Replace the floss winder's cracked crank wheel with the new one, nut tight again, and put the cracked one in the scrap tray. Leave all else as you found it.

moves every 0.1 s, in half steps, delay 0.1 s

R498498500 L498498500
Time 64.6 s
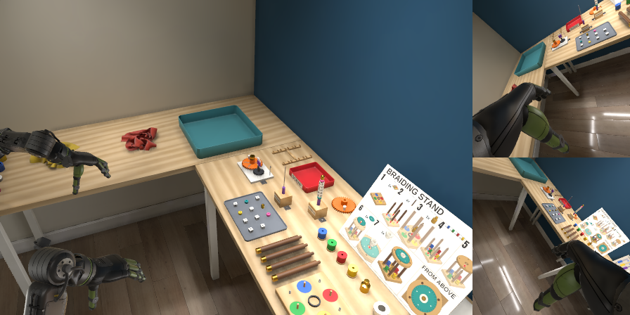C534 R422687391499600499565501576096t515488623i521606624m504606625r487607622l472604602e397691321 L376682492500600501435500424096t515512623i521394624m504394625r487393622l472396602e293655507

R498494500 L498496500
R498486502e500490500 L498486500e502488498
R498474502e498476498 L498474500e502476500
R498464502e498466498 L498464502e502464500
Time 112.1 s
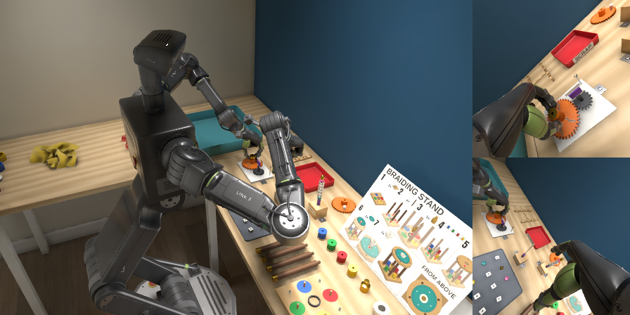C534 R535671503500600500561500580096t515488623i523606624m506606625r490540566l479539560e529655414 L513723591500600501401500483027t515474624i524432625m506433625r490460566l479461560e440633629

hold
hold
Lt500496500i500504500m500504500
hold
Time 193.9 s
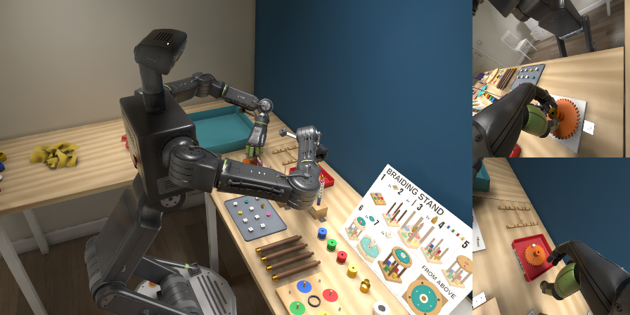C534 R567707546500600500554501584040t515519624i523574626m506575625r490540566l478539560e540657449 L514724591501600500553499585016t515469624i524437625m506438624r490459561l479461555e460652619

L498498498502612502500i498509497l500500498
L498498500500612500500r500499497l500499498
L496498500500612500500
L496498500500612500500
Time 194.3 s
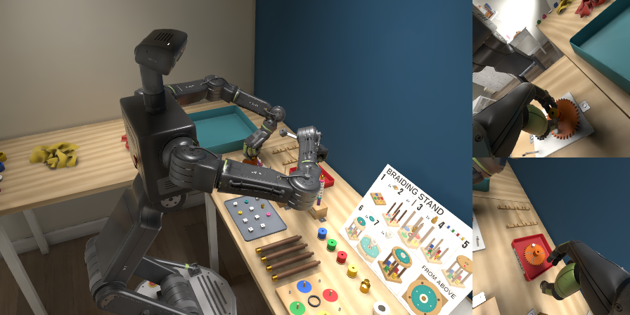C534 R567707545500600500554500584040t515519624i523574626m506575625r490540566l478539560e540657450 L514724591500600500598499518016t515469624i523437625m506438624r490459558l479460552e472651609

L498498500500612500500i499510497r499499498l500499499e527464475
L498498502500612500500
L498498502500610500500e510460493
L498498502500610500500
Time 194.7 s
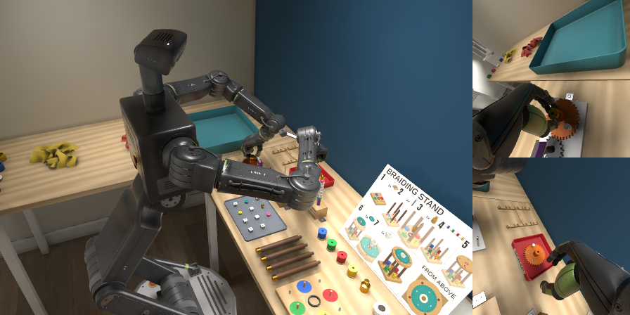C534 R567707545500600500554500584040t515519624i523574626m506575625r490540566l478539560e540657450 L514724591500600501580500440016t514469624i524437625m506438624r490458556l478459551e475643606

L498498502500612500500
L500498502500610500500e477474525
L500498502500610500500
L500498502500586500500
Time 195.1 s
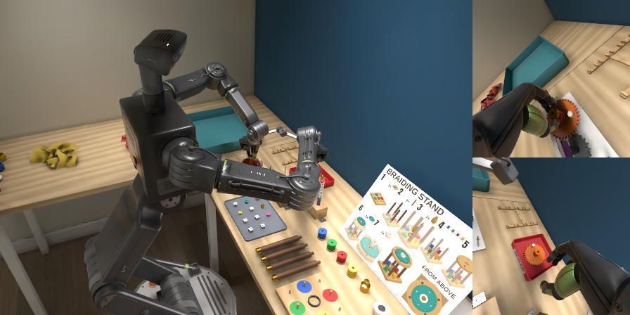C534 R567707546500600500554500584040t515519624i523574626m506575625r490540566l478539560e540657450 L513724591500600501510501400016t514469624i524438625m506439624r490458556l478459551e470636611

L500498500500542500500
hold
hold
L502498502498544500500t503480493i498511496m500506498r500499500l500499500e471500526
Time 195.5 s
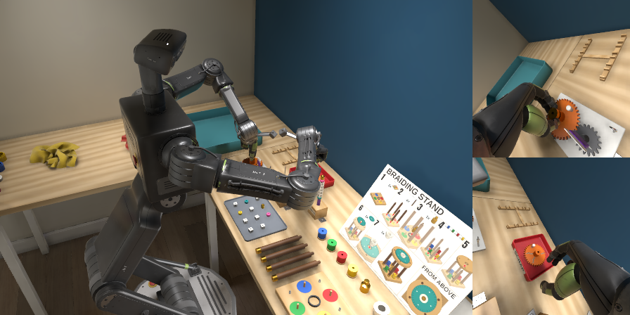C534 R567707546500600500554500584040t515519624i523574626m506575625r490540566l478539560e540657450 L513724591500600501490501400016t514469624i524438625m506439624r490458556l478459551e469635612

L502498502498588500500t504471488i497515494m500510496e443498547
L500498500498606498500t504470488i498516494m500510496e421504560
L502498498498608498500t502469487i498517494m500510496e404516563
L502498498498598498500e401530555
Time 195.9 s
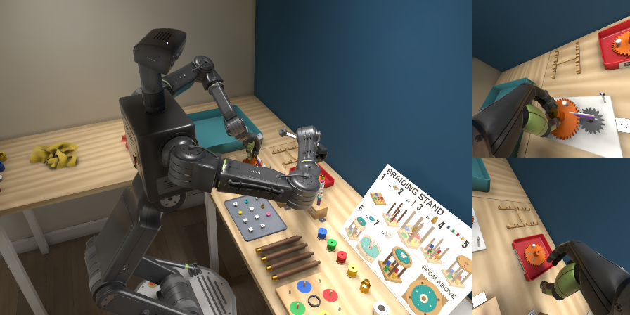C534 R567707546500600500554500584040t515519624i523574626m506575625r490540566l478539560e540657450 L513724591499600500428499431014t520468624i524438625m505441623r490457556l478458551e453636624

L504496498500586498500e410528543
L504496496500574498500t494471487m500507497e430518528
L504496494498562498500e449514517
L504496494498538498500t490472488i497518493m501504498
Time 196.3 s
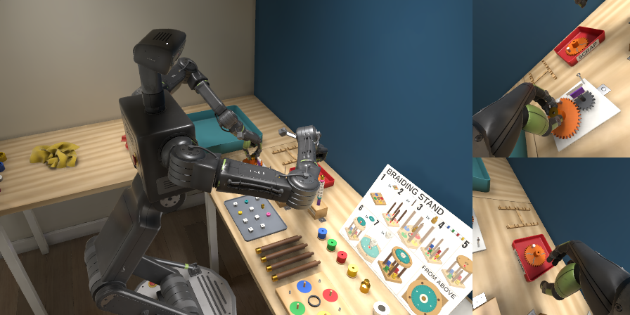C534 R567707546500600500554500584040t515519624i523574626m506575625r490540566l478539560e540657450 L513724592499600501402500478011t525467624i524437625m505445622r490457556l478458551e437640630

Lt487473488
Lt485473488m501501499
Lt483474489m501501500
Lt490480493i498513496m501500500
L504494492t495493499i499505499
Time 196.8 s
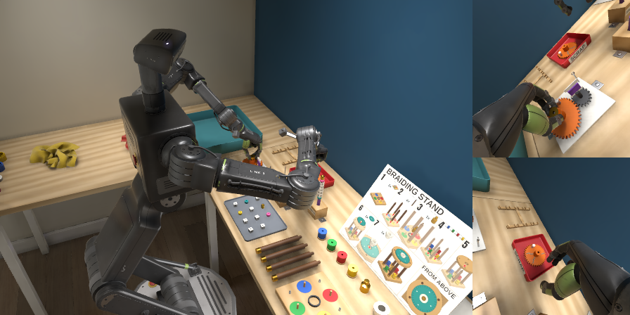C534 R567707546500600500554501584040t515519624i523574626m506575625r490540566l478539560e540657450 L513724592500600501401500484012t527467624i523437626m505445623r490457556l478458551e436640631

Lt500501500i500499500m500499500
L505492490t499503500i500497500m500497500
L503488490t499504500i500495500m500494500
L503478490t493517500i500484500m500478502r500501502l501502502
L500470494t490518500i500487500m501474501r500502506l500501503
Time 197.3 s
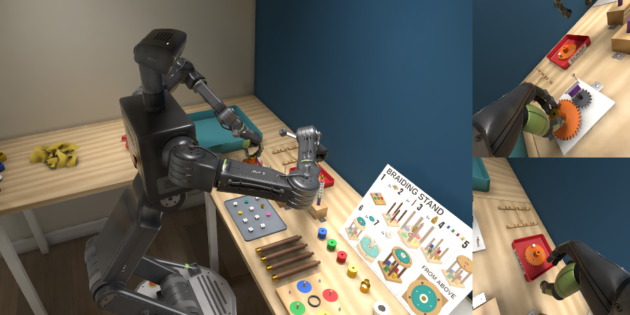C534 R567707546500600500554501584040t515519624i523574626m506575625r490540566l478539560e540657449 L514722591500600501401500485028t525475624i524429626m505436623r490458557l478459552e436639631

L498460498t491512500m501482501r500501504l501502505
L492450500t494503500m501495501l500501503
L474444501r500500502
L454444498l500500502
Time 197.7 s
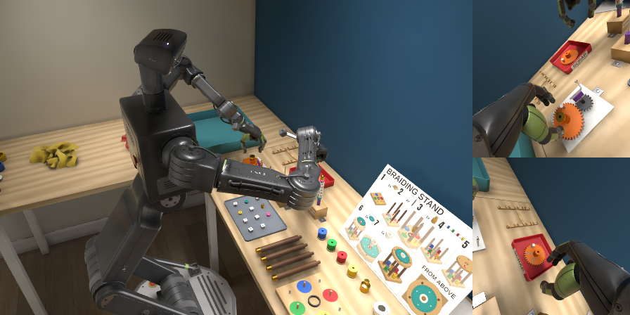C534 R567707546500600500554501584040t515519624i523574626m506575625r490540566l478539560e540657450 L512712591500600501401500485051t516486624i524421626m506420625r490459561l478460556e431634632

L434454496m500501500r500500502
L424466496r500500502
L430476496r500500502l501500502
L446482497r500500502
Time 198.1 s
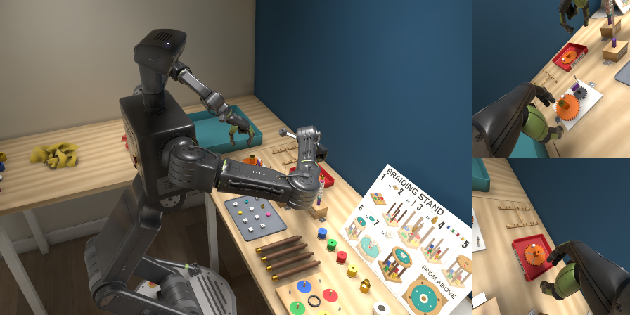C534 R567707546500600500554500584040t515519624i523574626m506575625r490540566l478539560e540657450 L497705591501600500401501484051t516486624i524421626m506420625r490459564l478461558e415634633

L470490496
Lr500501501
hold
hold
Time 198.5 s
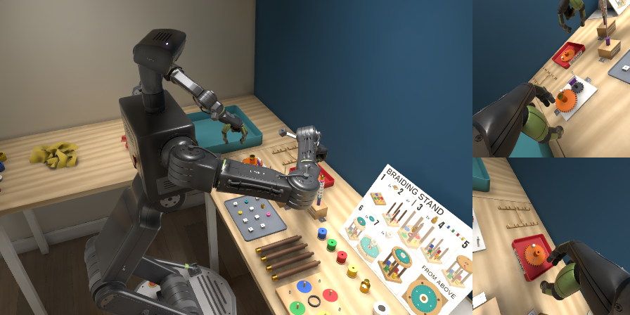C534 R567707546500600500554501584040t515519624i523574626m506575625r490540566l478539560e540657450 L493704590500600500401500485051t516486624i524421626m506420625r490460566l479461559e411634633

hold
hold
hold
hold
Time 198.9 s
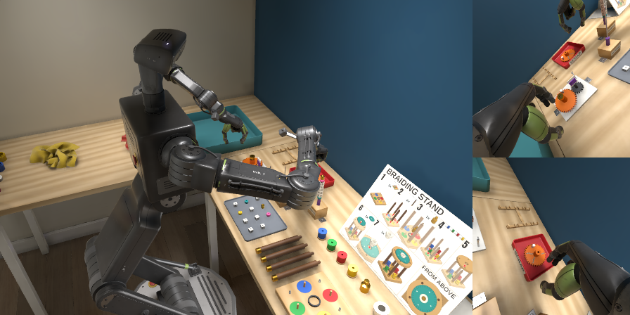C534 R567707546500600500554500584040t515519624i523574626m506575625r490540566l478539560e540657450 L493704590500600500401500485051t516486624i524421626m506420625r490460566l479461559e411634633

hold
hold
hold
hold
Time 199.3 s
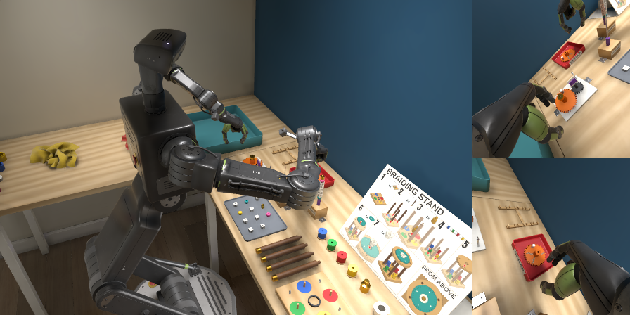C534 R567707546500600500554501584040t515519624i523574626m506575625r490540566l478539560e540657450 L494704590500600500401500485051t516486624i524421626m506420625r490460566l479461559e411634633

done
